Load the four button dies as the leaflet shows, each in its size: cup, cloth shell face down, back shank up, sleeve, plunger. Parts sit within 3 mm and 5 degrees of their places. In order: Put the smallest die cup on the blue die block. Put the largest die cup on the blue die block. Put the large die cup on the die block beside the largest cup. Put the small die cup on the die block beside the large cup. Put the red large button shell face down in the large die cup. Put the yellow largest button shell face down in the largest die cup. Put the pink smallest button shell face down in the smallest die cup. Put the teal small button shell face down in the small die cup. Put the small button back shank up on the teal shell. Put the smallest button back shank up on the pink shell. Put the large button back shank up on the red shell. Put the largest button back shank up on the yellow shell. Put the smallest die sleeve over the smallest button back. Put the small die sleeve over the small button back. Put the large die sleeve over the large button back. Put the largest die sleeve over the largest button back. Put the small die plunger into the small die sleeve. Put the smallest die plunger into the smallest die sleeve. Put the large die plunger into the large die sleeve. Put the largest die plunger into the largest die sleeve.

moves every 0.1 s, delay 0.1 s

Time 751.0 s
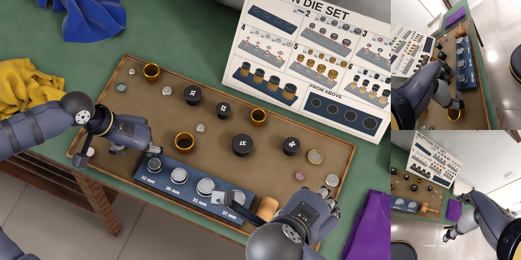C566 R541730312500600500566500575096t515488623i521606624m504606625r487607622l472604602e582700238 L466807374500600500400500509030t516484607i516423607m506456574r490460566l479461560e378745335

L459506514500504500500t500498500i500503500m500500501r500501500l499500500e493491490
L459511512499504501500t500495499i500503499m500500499r500500499l500500499e495492492
L463517511500504501500t500500499m500500501r500500501l500500501
L469525510500504501500t500501500
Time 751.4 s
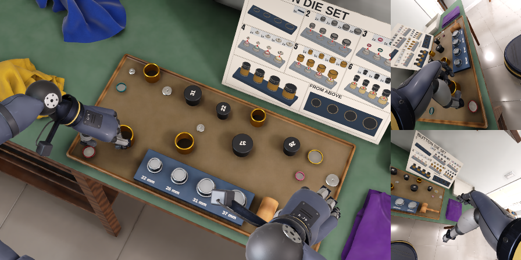C566 R541730312500600500566500575096t515488623i521606624m504606625r487607622l472604602e582700238 L448809380500600500401500514025t516481607i516425607m506456574r490460566l478461559e374741330

L477528507500503500500
L487528504500503500500
L494522502
L498514500
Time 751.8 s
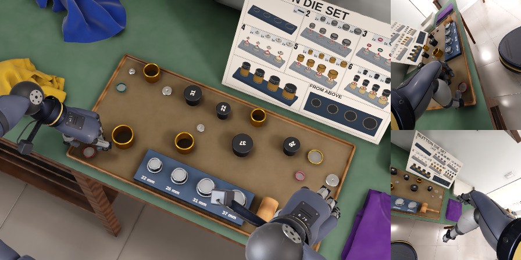C566 R541730312500600500566500575096t515488623i521606624m504606625r487607622l472604602e581700238 L438821383500600500402500519026t516481607i516425607m506456575r490460567l478461560e375742331

L499507500
L500503500
hold
hold
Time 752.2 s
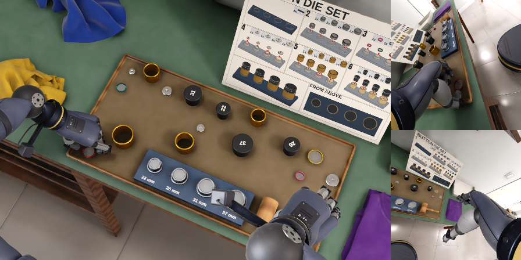C566 R541730312500600500566500575096t515488623i521606624m504606625r487607622l472604602e581700238 L437825384500600500402500520026t516481607i516425607m506456575r490460567l478461560e376743332

hold
L501504500t501495500i501505501
L501507500
L500506500i501505500
Li500505500
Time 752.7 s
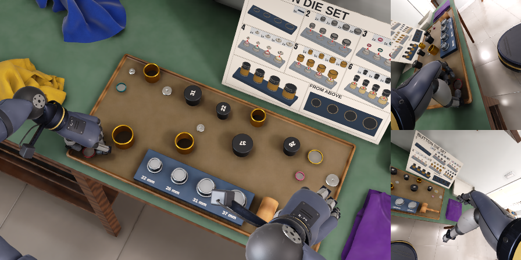C566 R541730312500600500566500575096t515488623i521606624m504606625r487607622l472604602e581700238 L437826384500600500402500520020t517478607i517429608m506456575r490460567l478461560e376744333

Li500505500
Lt500498500i500505500
Lt500497500i501505500
Li501505500
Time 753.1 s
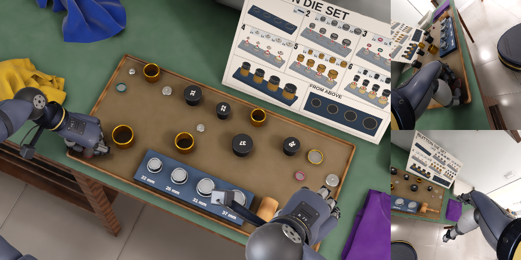C566 R541730312500600500566500575096t515488623i521606624m504606625r487607622l472604602e581700238 L437827384500600500402500520015t517476607i517434608m506456575r490460567l478461560e376744333

L500498500t500498499i500502499m500500499r500500499l500500499
L501495499t500496498i500504497m500500497r500500497l501500497
L506490498
L514485495t500495498i501507497m500500497r500500497l501499497
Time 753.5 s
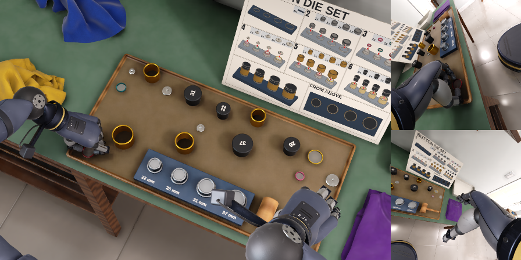C566 R541730312500600500566500575096t515488623i521606624m504606625r487607622l472604602e581700238 L438826384500600500402500520014t517475607i517434608m506456573r490460565l479461558e376744332

L526482491500498500500t500496498i501507498m500500497r500500497l501500497
L538483487500497500500
L547486485500497500500m500500497r500500497l500500498
L551490483500496500500
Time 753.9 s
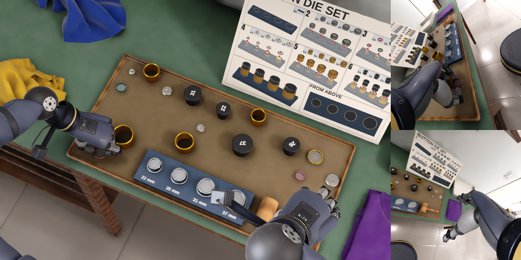C566 R541730312500600500566500575096t515488623i521606624m504606625r487607622l472604602e581700238 L448819380500600500402500517014t517475607i517434609m506456570r490460562l479461555e376743333

L552493483500496500500m500500497r500499497l500499498
L552495483500496499500
L552497483500496499500m500500497l500499499
L552498482500496500500m500499498r499499499l500499499
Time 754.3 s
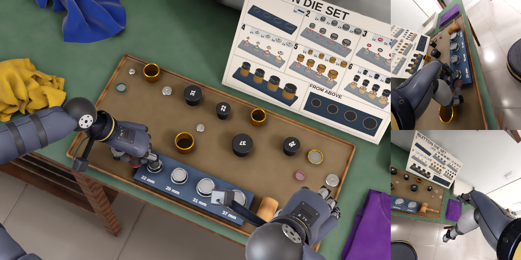C566 R541730312500600500566500575096t515488623i521606624m504606625r487607622l472604602e581700238 L473816371500600500401500511014t517474607i517434609m506456566r490459558l479460553e383753340

L552499482500496500500
L552500482500496499500e532524521
L549501483500497500500e534522520
L544502485500497500500e533520517
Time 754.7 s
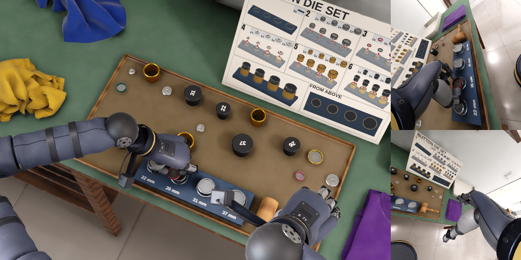C566 R541730312500600500566500575096t515488623i521606624m504606625r487607622l472604602e581700238 L495816363500600500400500506015t517474607i517434609m506455564r490458558l479459552e397764349

L535504488500497500500
L522504492
L511503496
L503502498
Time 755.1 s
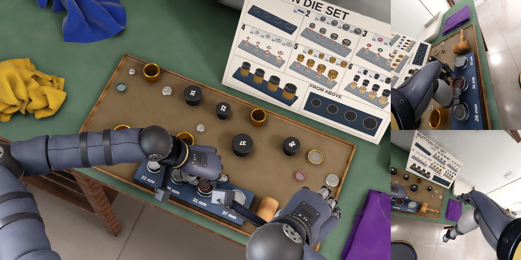C566 R541730312500600500566500575096t515488623i521606624m504606625r487607622l472604602e581700238 L508817359499600500400499503015t517474607i517434609m506455564r490458558l479459552e406769353

hold
hold
hold
L500502501
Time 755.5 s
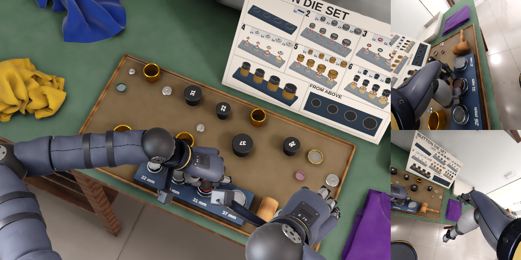C566 R541730312500600500566500575096t515488623i521606624m504606625r487607622l472604602e581700238 L508818358500600500400500503015t517474607i517434609m506455564r490458558l479459552e406769353

L500503501
L500504500
L500504500
L500503500
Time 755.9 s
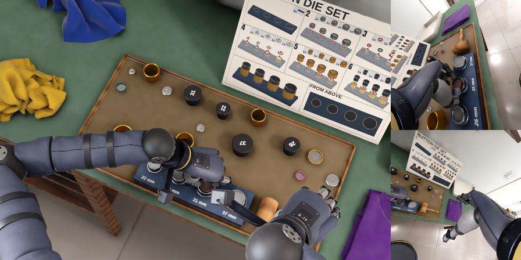C566 R541730312500600500566500575096t515488623i521606624m504606625r487607622l472604602e581700238 L508819359500600500400500503015t517474607i517434609m506455564r490458558l479459552e406770353

hold
hold
Lt499497499i501506498
L500500500t500499499i501502499
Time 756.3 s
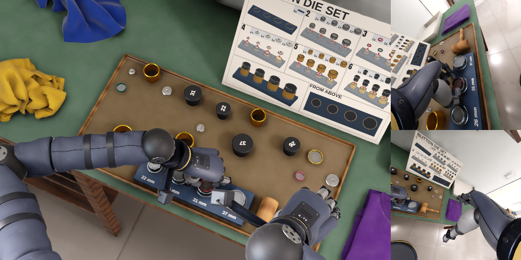C566 R541730312500600500566500575096t515488623i521606624m504606625r487607622l472604602e582700238 L508819359500600500400500503015t517475607i517434609m506455564r490458558l479459552e406770353

L500499500t500501500i500499500
L502497500t500502500i500498500
L507495502t499504500i499496500
L515494505500499500500t499509500i499489499m500501504r500500502l500501502
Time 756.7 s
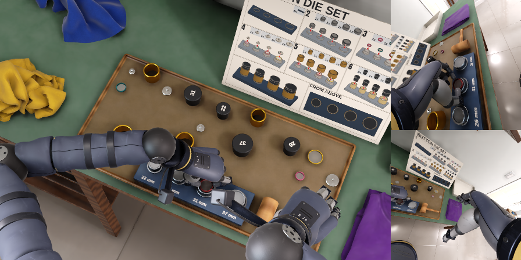C566 R541730312500600500566500575096t515488623i521606624m504606625r487607622l472604602e582700238 L509818359500600500400500503017t517476607i517433609m506455564r490458558l479459552e406770353

L529495509500496500500t498508500i499489499m500500506r500500504l500501504
L542496513500492500500t499505500m500501507r500501503l500501503
L549497515501490500500m500500505r500500502
L551498516501490500500m500500504r500500502l500500502
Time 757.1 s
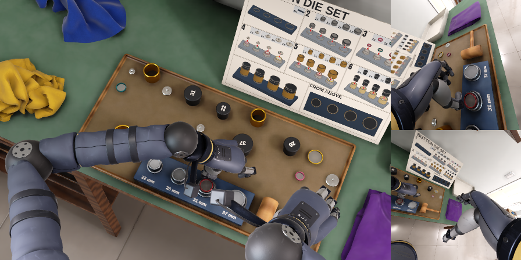C566 R541730312500600500566500575096t515488623i521606624m504606625r487607622l472604602e581700238 L523816363500600499400500495030t516484607i516422608m506456571r490459561l478460555e417774356

L552499516501490500500i500501500m500500502r500500502
L552499516501490500500r500500502e552502503
L552500516501490499500r500500502l501500502e552499500
L552502517501490499500r500500502
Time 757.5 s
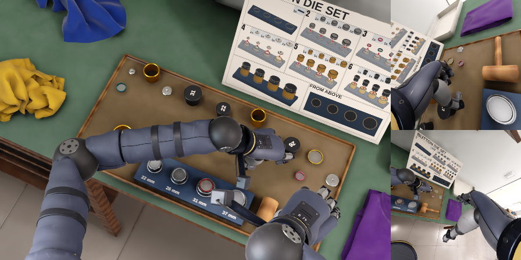C566 R541730312500600500566500575096t515488623i521606624m504606625r487607622l472604602e581700238 L545816370499600500402499480030t516484607i516422608m506456574r490459563l478460557e440777358

L552505517501489499500
L550508516501490500500r500501501
L543512513501491500500r500501501l500501501
L534516510501492499500
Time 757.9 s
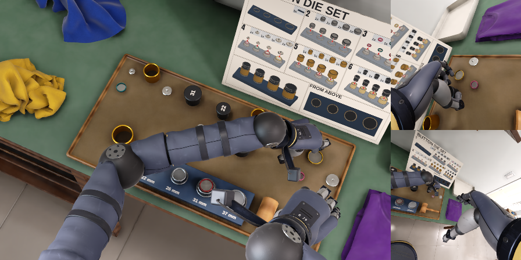C566 R541730312500600500566500575096t515488623i521606624m504606625r487607622l472604602e582700238 L569820377499600499406499465030t516484607i516422608m506456574r490460566l479461559e469776353

L520515507501495499500
L508512504
L502507502501499499500
L500503500
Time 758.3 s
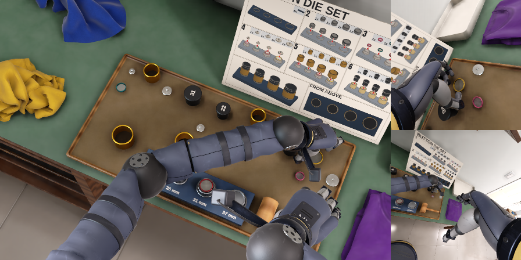C566 R541730312500600500566500575096t515488623i521606624m504606625r487607622l472604602e582700238 L575825379500600500408500460030t516484607i516422608m506456574r490460566l478461560e475777349

hold
hold
L500504500t500498499i500503499
L499508501t501496499i500504499
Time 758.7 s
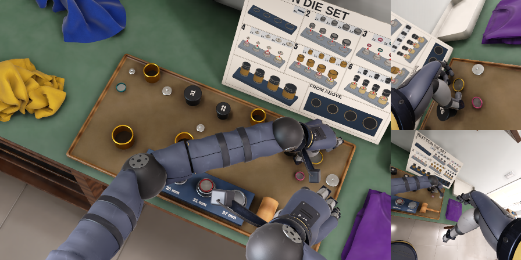C566 R541730312500600500566500575096t515488623i521606624m504606625r487607622l472604602e582700238 L575825379500600500408500460030t516484607i516422608m506456574r490460566l478461560e475777349

L499506500t501495499i501505500
Lt501495500i501505501
L500500500i500505500
Li500505500
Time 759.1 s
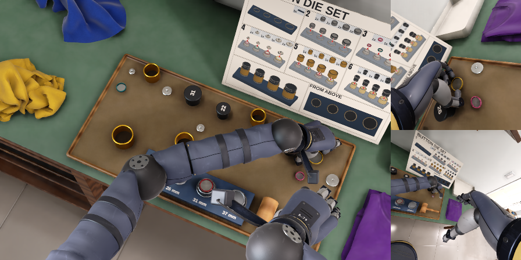C566 R541730312500600500566500575096t515488623i521606624m504606625r487607622l472604602e582700238 L575827379500600500408500460021t517479606i517429608m506456574r490460566l478461560e475778349

Lt500498500i500505500
Lt499502500i500501500
Lt500499499i501502499m500500499r500500499l501499499
L499497499t500498499i500503498m500500497r500500497l501500497
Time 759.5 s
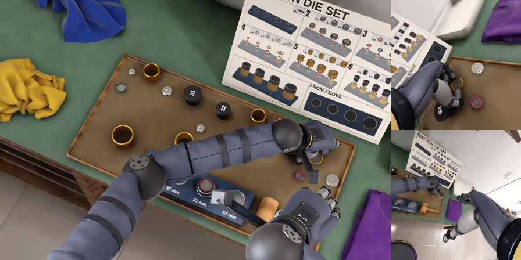C566 R541730312500600500566500575096t515488623i521606624m504606625r487607622l472604602e582700238 L575827379500600500408500460020t516479607i517432608m506456574r490460566l478461560e475778349

L498492498t501496499i501505499l501500497
L493486496m500500497r500500497l501500497
L485481492t500497499m500500497r500500497l501500497
L473481485i501505498m500500497e468496515
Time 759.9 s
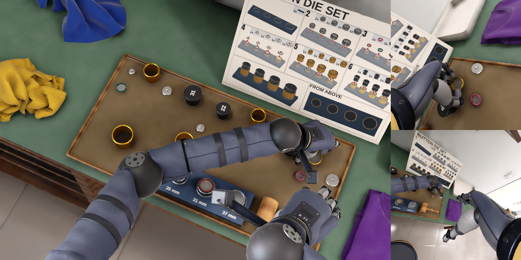C566 R541730312500600500566500575096t515488623i521606624m504606625r487607622l472604602e582700238 L573823377500600500408500460019t517478607i517432608m506456570r490460562l479461556e473777350

L463484479m500500497r500500497l500500498
L458488476
L456492474t499497498m500500497r500499498l500499499
L455496474
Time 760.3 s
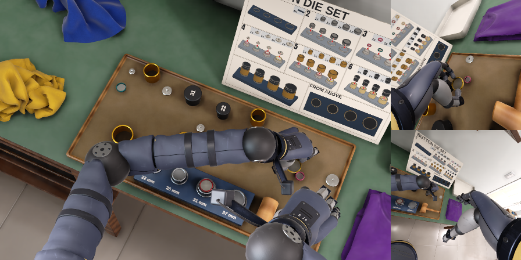C566 R541730312500600500566500575096t515488623i521606624m504606625r487607622l472604602e581700238 L554816367501600501408501460019t517477607i517431608m506456566r490460559l479461554e452778357

L455498474
L456499474m500499499r500499499l500499499
L457501474e459496499
L461503477
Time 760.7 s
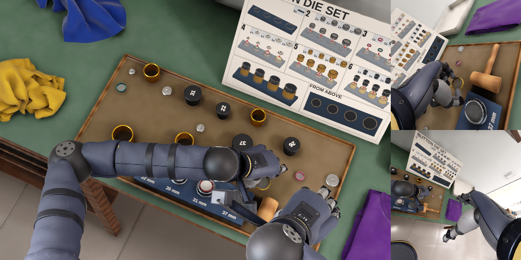C566 R541730312500600500566500575096t515488623i521606624m504606625r487607622l472604602e582700238 L535815357501600501408501460019t517477607i517431609m506456564r490459558l478459552e433778358

L468504481r499499499
L480504488
L489505493
hold
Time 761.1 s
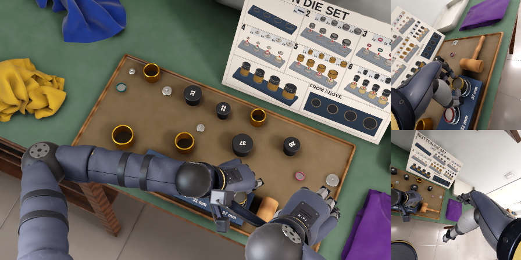C566 R541730312500600500566500575096t515488623i521606624m504606625r487607622l472604602e582700238 L525817351501600500408501460019t517477607i517431609m506455564r490458557l478459552e424777356

hold
hold
L499502500
L499504500
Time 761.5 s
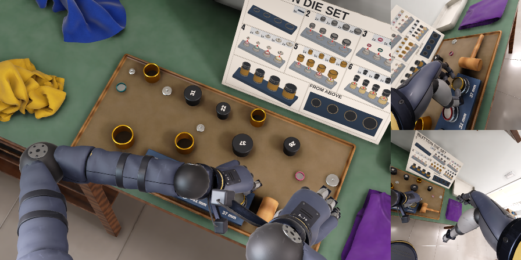C566 R541730312500600500566500575096t515488623i521606624m504606625r487607622l472604602e582700238 L525818351500600500408500460019t517477607i517431609m506455564r490458557l478459552e423777356

L499505500
L500504500
hold
L500501500
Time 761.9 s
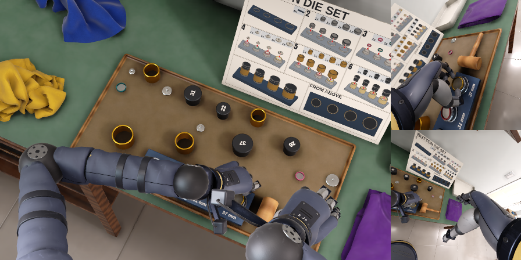C566 R541730312500600500566500575096t515488623i521606624m504606625r487607622l472604602e582700238 L525819351500600500408500460019t517477607i517431608m506455564r490458557l478459552e423778356

hold
hold
Lt499499499i500503499
L500500500t499500500i500501500
L500498500t500502500i500498500
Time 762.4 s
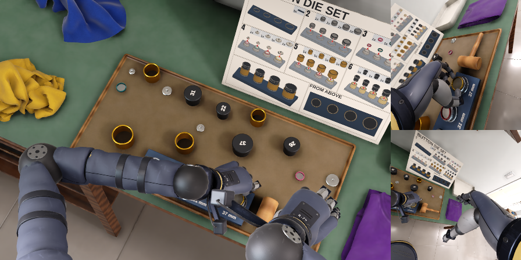C566 R541730312500600500566500575096t515488623i521606624m504606625r487607622l472604602e582700238 L525819351500600500408500460019t517477607i517431608m506455564r490458557l478459552e423778356

L501497501t500503500i500497500
L506495503t500505500i499494500m500500501r500500501l500500501
L514493505500501500500i499494500m500501505r500501504l501502503
L527494510500507500500m500500506l501503503
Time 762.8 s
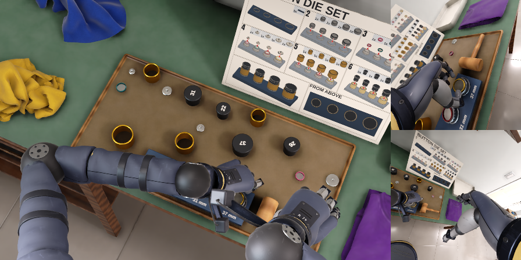C566 R541730312500600500566500575096t515488623i521606624m504606625r487607622l472604602e582700238 L527818352500600500408500460025t517481607i517427608m506455565r490458558l478459553e424778356

L539496516500514500500i500498499m500500506l501502503
L545498519500518500500m500500505r500500502
L547499519500518500500r500500502l500500502
L548502519500518500500r500500502
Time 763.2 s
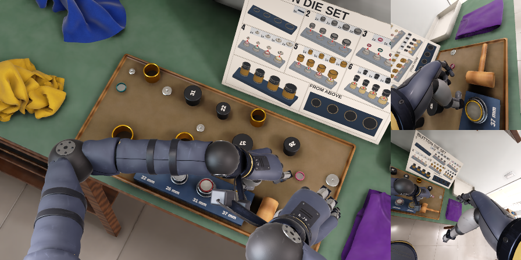C566 R541730312500600500566500575096t515488623i521606624m504606625r487607622l472604602e582700238 L543816358500600500402499480028t516483607i517424607m506456573r490459562l479462556e438777358

L547506519500518499500m500500501r500500502l500500502
L539513516501517499500r500500502
L529518512501514499500r500500502
L516517507501508499500l500499501
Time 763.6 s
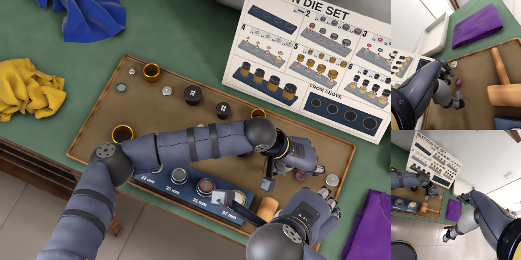C566 R541730312500600500566500575096t515488623i521606624m504606625r487607622l472604602e582700238 L563821366499600500400499508028t516483607i517424607m506456574r490459565l478462559e462778354

L507513503500504499500
hold
hold
Ll501500500
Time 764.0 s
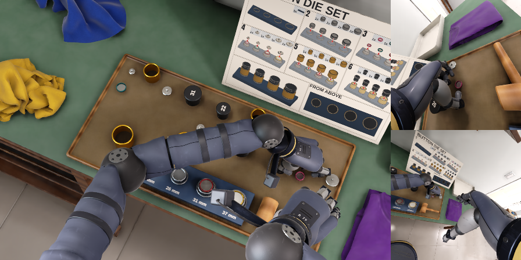C566 R541730312500600500566500575096t515488623i521606624m504606625r487607622l472604602e582700238 L565825366500600500401500512028t516483607i517424607m506456574r490459566l478461559e465779353

hold
L499501500t500495499i500504500
L499505500t500494499i500505500
L500508500i500505500
L500506499i500505500
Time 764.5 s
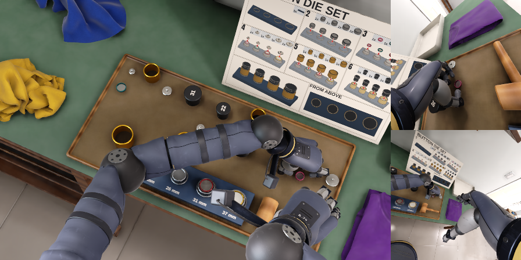C566 R541730312500600500566500575096t515488623i521606624m504606625r487607622l472604602e582700238 L565827366500600500401500512020t516478606i517428607m506456574r490459566l479461559e464780353

Li500505500
L500500500i500505500
Lt501497500i501505500
Li501505500
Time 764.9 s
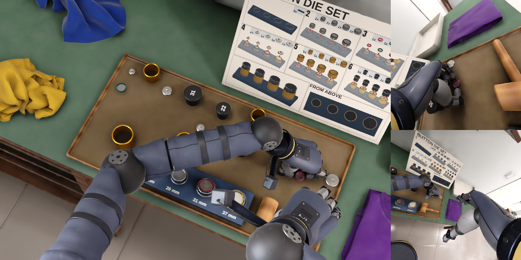C566 R541730312500600500566500575096t515488623i521606624m504606625r487607622l472604602e582700238 L565827366500600500401500512017t516476606i517433607m506456574r490459566l479461559e464780353

Lt501496500i501505500
Lt500496500i500505500
Lt500496500i500505500
Lt500496500i500505500
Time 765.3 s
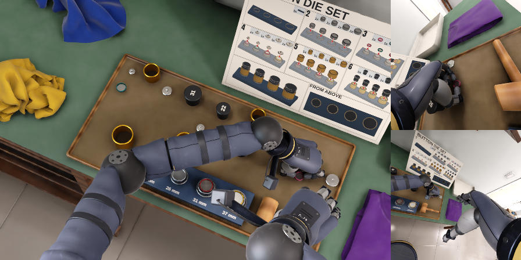C566 R541730312500600500566500575096t515488623i521606624m504606625r487607622l472604602e582700238 L565827366500600500401500512009t517472606i518439608m506456574r490459566l479461559e464780353

Lt500499499i500502499
L499497500t501497498i501503497m500500497r500500497l500500498
L496493500t500497498
L488486501501499500500t500496498i501506498m500500497r500500497l501500497e486492508
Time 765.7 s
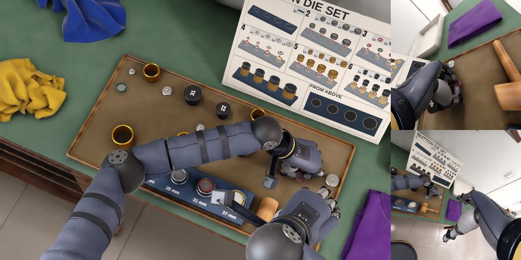C566 R541730312500600500566500575096t515488623i521606624m504606625r487607622l472604602e582700238 L564826366500600500401500512008t518471607i518439608m506456572r490459564l479461558e464780353

L477483502t500497499i501505499m500500497r500500497
L463483502500498500500i501506498m500500497l501499498
L452485503499497500500m500500497r500500497l500500498
L447489503499497500500m500500497l500500498
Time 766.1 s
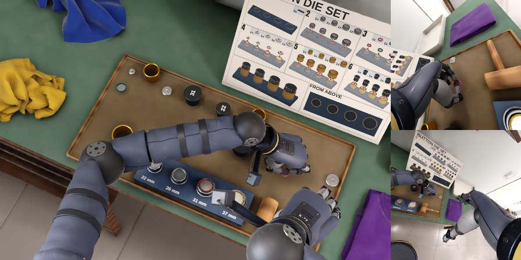C566 R541730312500600500566500575096t515488623i521606624m504606625r487607622l472604602e581700238 L550819368500600501400500508008t518470607i518439609m506456568r490459561l479460555e448777358

L446493503499497500500t499497498m500500497r500499498l500499498
L446495503499497501500r500499498
L446496503499497501500
L445497503500497500500e447487492
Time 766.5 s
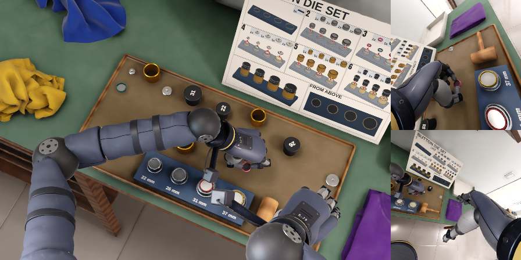C566 R541730312500600500566500575096t515488623i521606624m504606625r487607622l472604602e581700238 L529816369500600500400500504008t518470607i518439609m506456565r490459558l479459553e430775358

L445498504500497500500e447483489
L445499503499497501500
L446500503499497501500m500499499r500499499l500499499
L446500503500497500500
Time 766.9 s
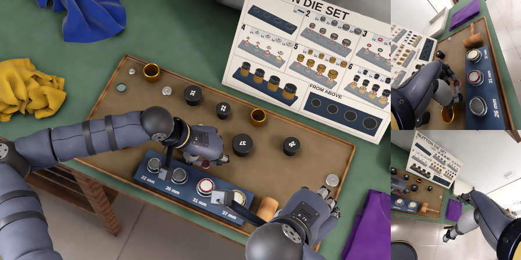C566 R541730312500600500566500575096t515488623i521606624m504606625r487607622l472604602e582700238 L505816371500600500400500499008t518470607i518439609m506456565r490459558l479459553e407769354

L447501503500497500500
L452502503499497500500
L460503503499498500500
L473504502
